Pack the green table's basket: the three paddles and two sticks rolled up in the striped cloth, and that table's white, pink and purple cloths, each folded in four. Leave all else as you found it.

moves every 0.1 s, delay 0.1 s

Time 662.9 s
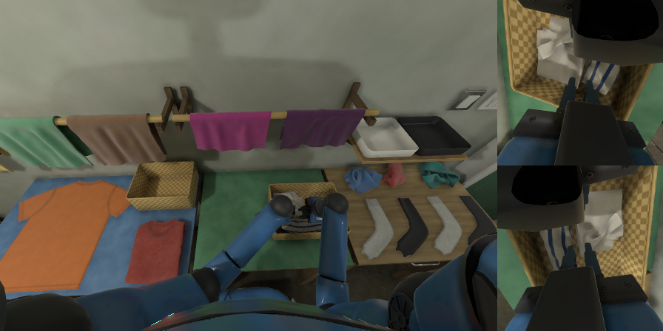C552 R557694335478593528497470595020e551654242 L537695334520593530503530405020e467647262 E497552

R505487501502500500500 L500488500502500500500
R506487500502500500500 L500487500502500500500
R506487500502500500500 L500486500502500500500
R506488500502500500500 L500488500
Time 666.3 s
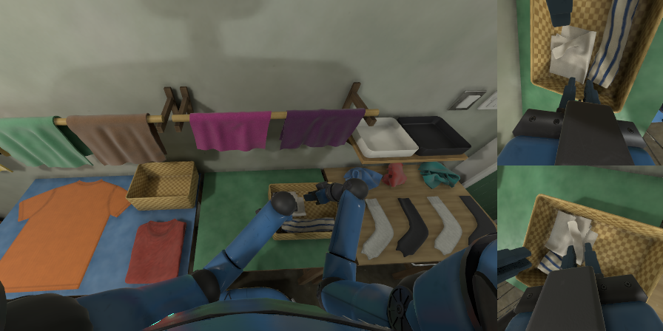C552 R563683349461585536584516552020e556653256 L537683334520592534503534406020e468647261 E497552

R498502504493513509500
R498502504493513509500
R498502504492512509500
R497503504492512509500
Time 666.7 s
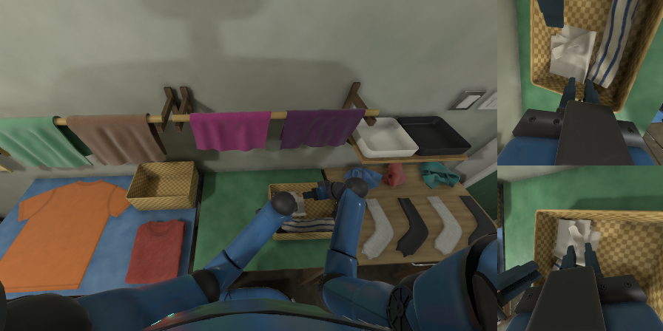C552 R563684352456582535589535530020e558652259 L537683334520592534503534406020e468647261 E497552

R497504504492512509500
R497504504492511508500
R497504505492511508500
R496504505492511508500
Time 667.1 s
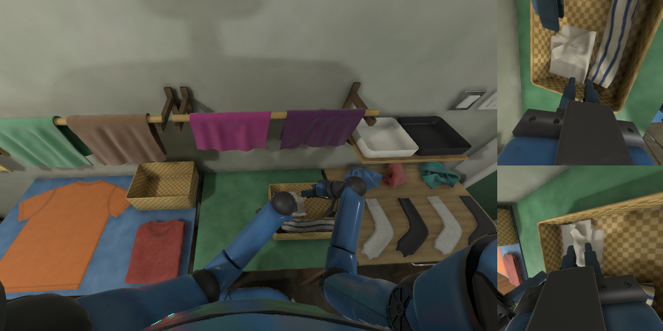C552 R561686354451580534586550508020e559651261 L537683334520592534503534406020e468647261 E497552

R496505504493510508500
R495506504493509508500
R495506504493508507500
R496506505494507506500
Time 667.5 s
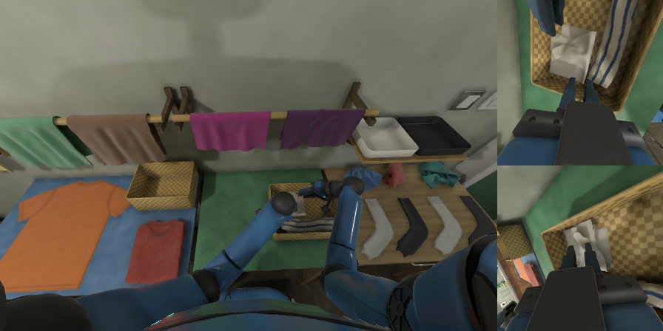C552 R559689356446578532579560489020e560651263 L537683334520592534503534406020e468647261 E497552

R496507505495506506500
R494510506495506505500
R492514506495505504500
R491517506495504504500
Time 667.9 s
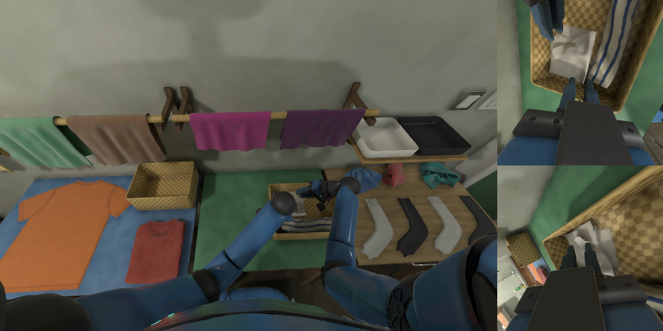C552 R557693358442576531572565477020e560650266 L537683334520592534503534406020e467647261 E497552

R491519506496504504500
R492518506497503504500
R493514505498502503500
R497507502499502501500
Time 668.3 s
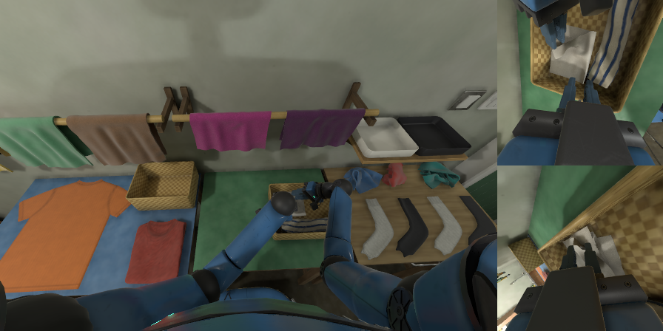C552 R553701361439573530567568469020e561649269 L537683334520592534503534406020e468647261 E497552

hold
hold
hold
hold
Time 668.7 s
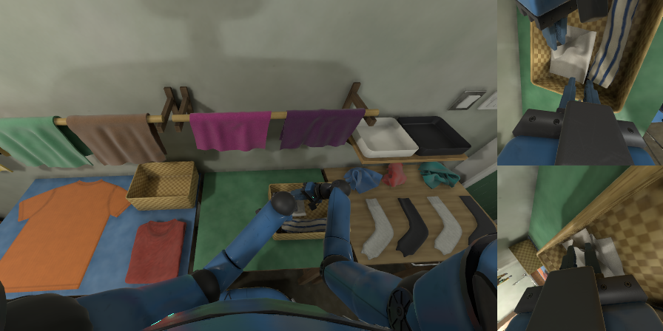C552 R553702362439573530566568468020e561649270 L537683334520592534503534406020e468647261 E497552

R500500502
R500500504
R500500504
R501500504
R501499504500499500500
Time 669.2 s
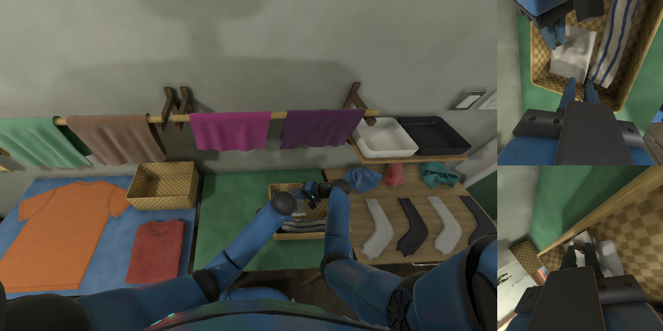C552 R553703363439573530566568468020e561649271 L537683334520592534503534406020e468647261 E497552

R500499504
R498500502
R496500501
R494499500
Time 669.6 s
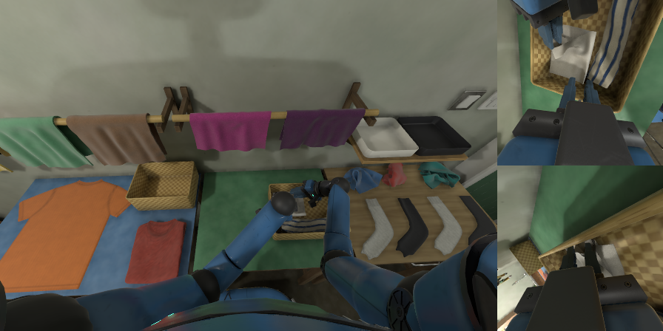C552 R553702364439573529566568468020e562648273 L537683334520592534503534406020e467647261 E497552

R494499500
R495500500
R495500500
R495499499
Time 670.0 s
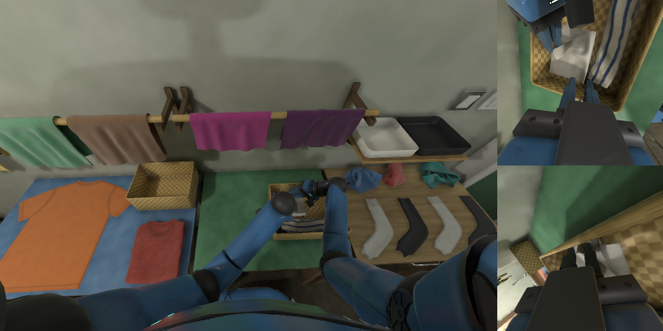C552 R551702365439573530566568468020e561648272 L537683334520592534503534406020e468647261 E497552

R495498499
R496497500
R496497500
hold
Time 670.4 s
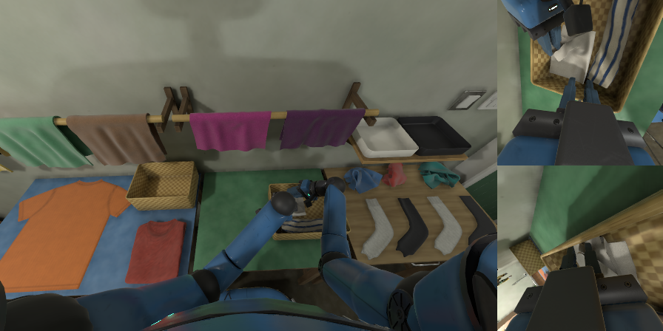C552 R548702364439573530566568468020e560649272 L537683334520592534503534406020e468647261 E497552

hold
hold
hold
R499499500499499499500
R499499500498497497504
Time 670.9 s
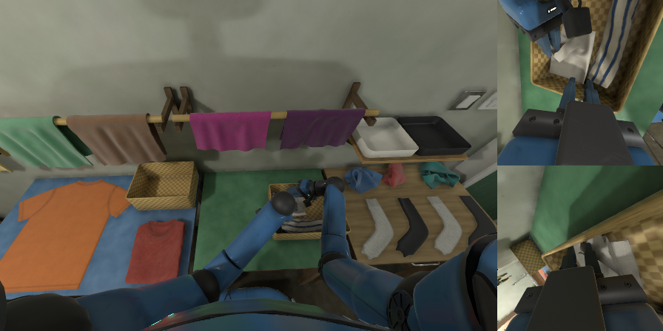C552 R548701364439573530566568468020e560649271 L537683334520592534503534406020e468647261 E497552

R499499500498496496500
R499500499498495495506
R499500499498494495500
R499499500498494495508
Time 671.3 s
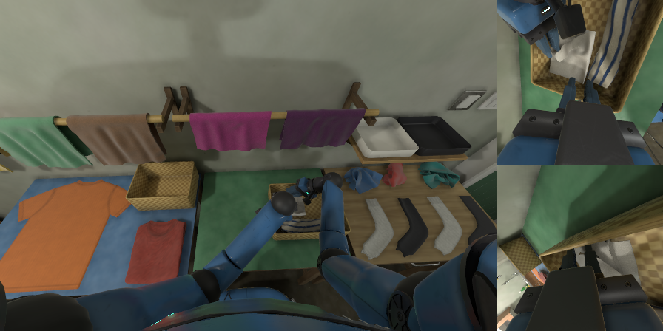C552 R547701364442578523573562471022e560648274 L537683334520592534503534406020e468647261 E497552

R499499499498494495500
R498500499498495494503
R497500499498495494500
R498499499499494494500
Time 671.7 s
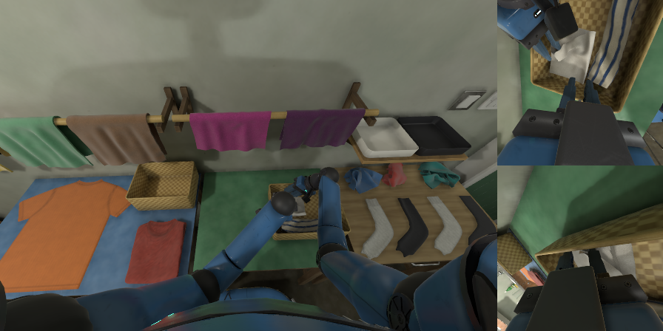C552 R546701364447584515580555476031e559647277 L537683334520592534503534406020e467647261 E497552

R498499499499494494500
R497500499499494494500
R498500499499493495500
R498500499499493496503
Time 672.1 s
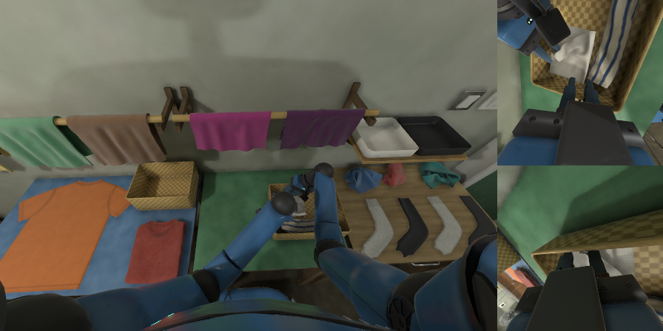C552 R546701364454588509587547483031e558646279 L537683334520592534503534406020e468647261 E497552

R498500499499492496500
R499501498499491496500
R499501498500489496500
R498501498500488497497
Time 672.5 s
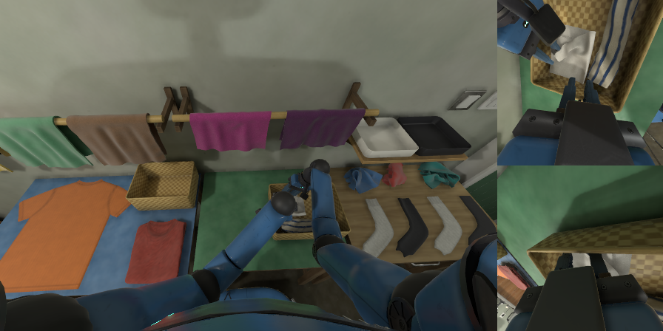C552 R545702363459591502591541494034e557644282 L537683334520592534503534406020e468647261 E497552

R499501498500488497500
R499501498500489498500
R499501498500489498500
R499501498500490498500
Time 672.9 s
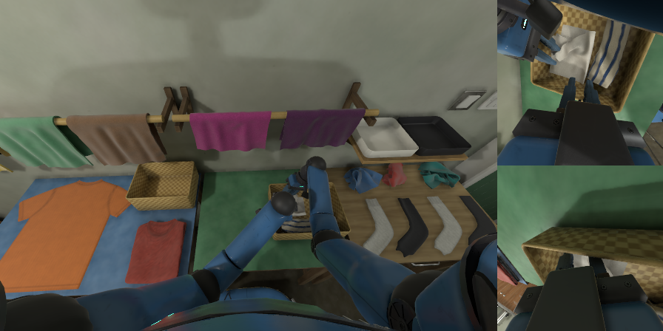C552 R544702362462593495592538511031e556643286 L537683334520592534503534406020e468647261 E497552

R499501499500492499500
R500501499500494499500
hold
R500500500500499500500
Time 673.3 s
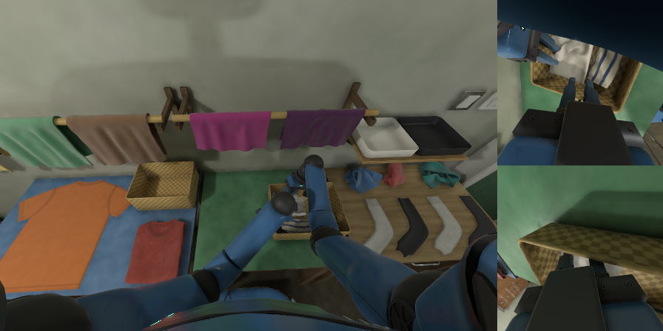C552 R544703362465593491591536521031e556642288 L537683334520592534503534406020e468647261 E497552

hold
hold
R501500500501500500497
R502500500501500500497
R503501500500500500497
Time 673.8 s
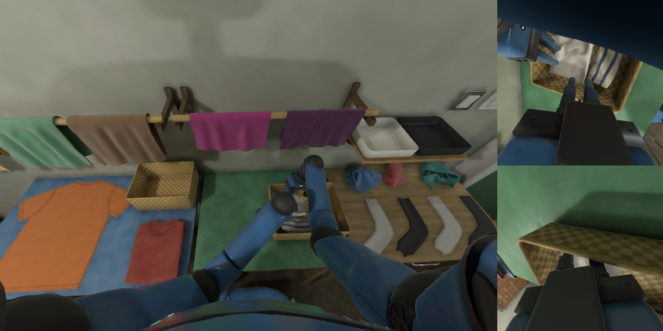C552 R545703362465593491591536522031e556642288 L537683334520592534503534406020e468647261 E497552

R503501501500500500497
R502501501500500500497
R502500501
R502500500500500500497
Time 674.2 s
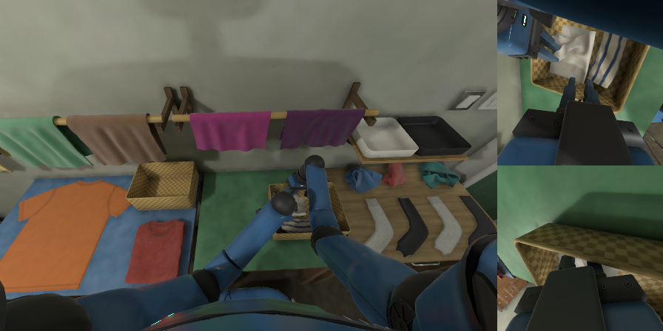C552 R546704362465593491591536522025e556641288 L537683334520592534503534406020e467647261 E497552

R502501500
R502501500500500500497
R503500501
R503501501501500500497
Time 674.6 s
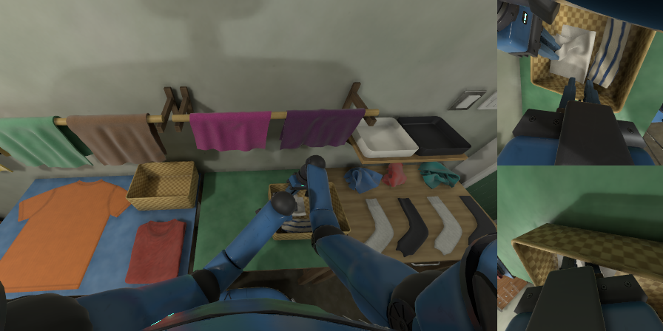C552 R547704362465593491591536522019e557641289 L537683334520592534503534406020e468647261 E497552

R502501501
R501500500500500500497
hold
R500500499500500500497
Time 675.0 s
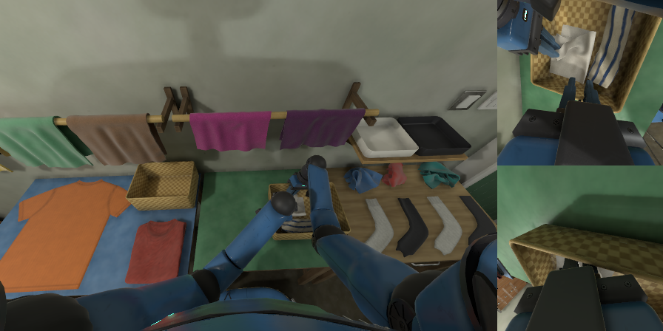C552 R548704363465593492591536523013e557641289 L537683334520592534503534406020e468647261 E497552

hold
R500500500500500500497
hold
R500500500500500500497
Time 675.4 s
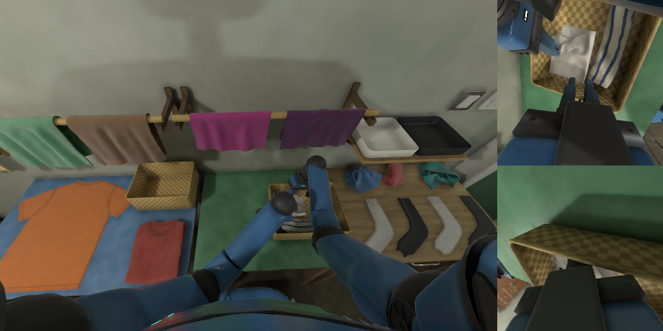C552 R548704363465593492591536523003e557641289 L537683334520592534503534406020e468647261 E497552

hold
hold
R501497500
R501495500
R501494500500500500506
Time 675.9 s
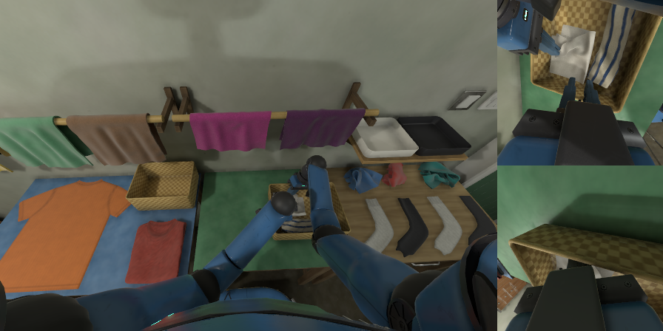C552 R548704363465593492591536523002e557641289 L537683334520592534503534406020e468647261 E497552

R501494499
R502493500
R502493500
R502493500499499500500
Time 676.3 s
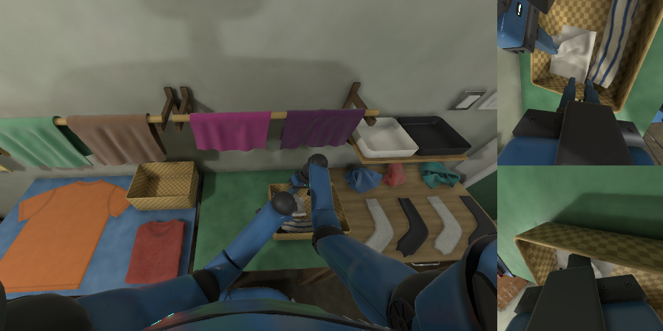C552 R548702362465593492591536522002e557641288 L537683334520592534503534406020e468647261 E497552

R502494500
R502495500
R502497500
R503498500
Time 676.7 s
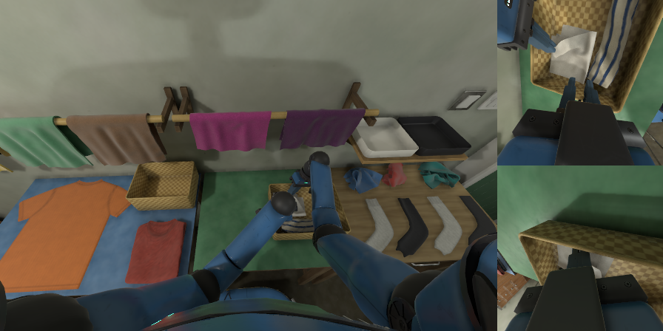C552 R549699363465593491590536523002e558641289 L537683334520592534503534406020e468647261 E497552

R504498500
R505499500
R506499500
R507499501
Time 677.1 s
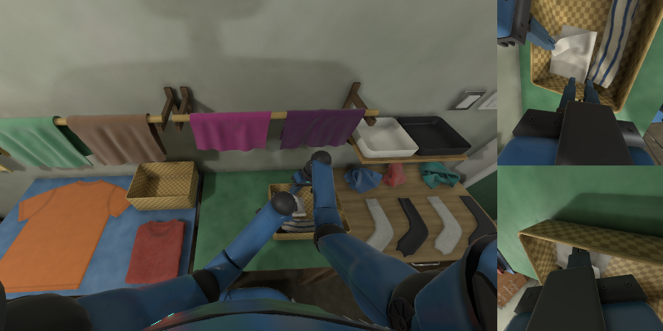C552 R551698363465593491590536523002e559641289 L537683334520592534503534406020e468647261 E497552

R507500501
R506500501
R506499501
R505499501
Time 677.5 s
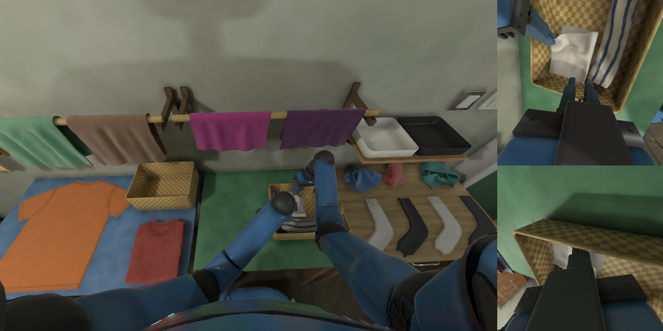C552 R554698363465593491590536523002e560640290 L537683334520592534503534406020e468647261 E497552

R503499500
R502499500
hold
hold
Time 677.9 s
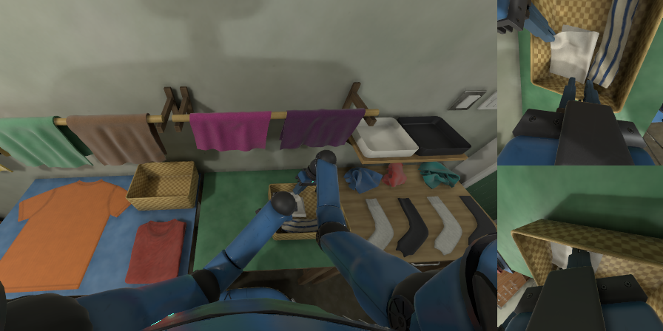C552 R556698363465593491590536523002e560640290 L537683334520592534503534406020e468647261 E497552

hold
R501501500500502500500
R503502501500504500500
R504503501500505500500
R505503502501505501500
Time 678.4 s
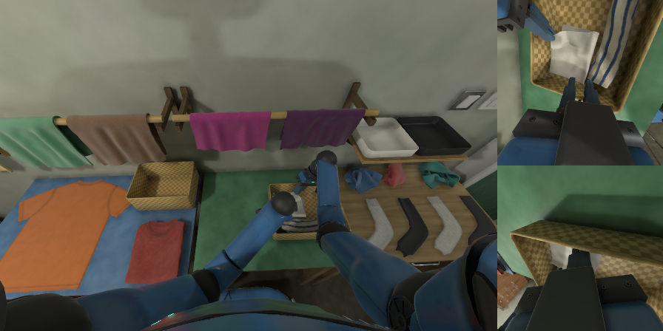C552 R556698363465593492591536520002e561640290 L537683334520592534503534406020e468647261 E497552

R505504501501505501500
R505504501500505500500
R505505500500504500500
R505505500500503500500
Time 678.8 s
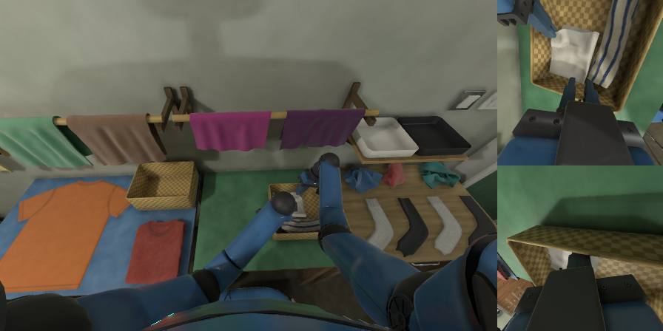C552 R558700364463593495592537513002e562640289 L537683334520592534503534406020e467647261 E497552

R504505500500504500500
R504505500500504500500
R503505500500503500500
R502504500
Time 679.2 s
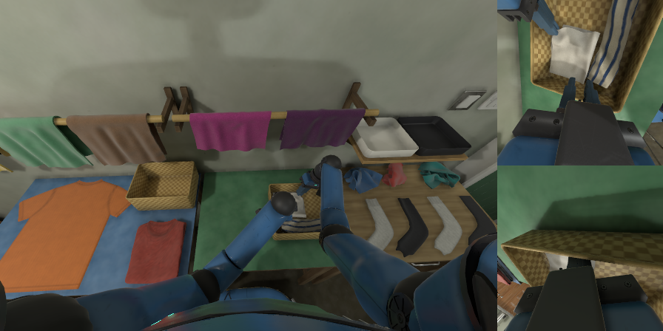C552 R561703364463593497593537508002e563640289 L537683334520592534503534406020e468647261 E497552

R501502500
hold
hold
R501499500500500500510
R501499500500501500507
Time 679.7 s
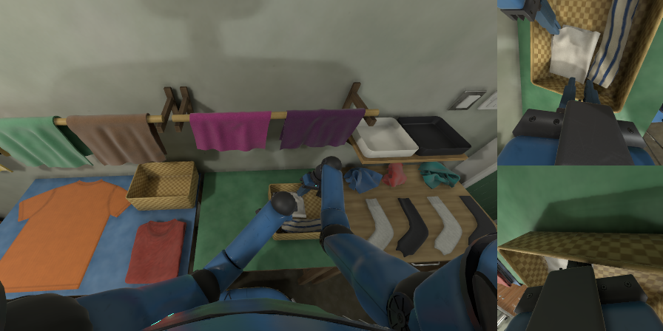C552 R561704364463593498593537507002e563640289 L537683334520592534503534406020e468647261 E497552

hold
R500500500500500500511
R501499500
R501499500500500500508
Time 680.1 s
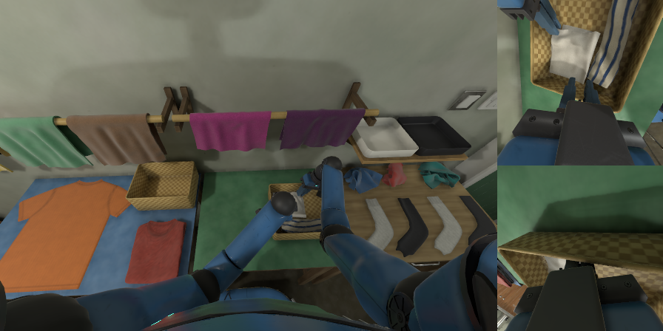C552 R561704364463593498593537506009e563640289 L537683334520592534503534406020e468647261 E497552

R501499500
R501499500
R502498500
R503497500
